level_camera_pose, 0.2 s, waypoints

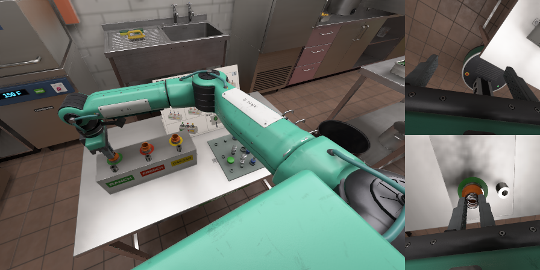R -345 497 351, -1 100 1, 38 1 -92, 19. L -527 374 94, 0 100 0, 74 0 67, 110. Base. Head -27 48. Camera 649, 0 75 66, 100 0 0
R414624338499600501538501408019 L368593273500600500574500567110 B500500500 E500500

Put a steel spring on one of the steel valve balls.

R414624338500600501538501408030 E501500
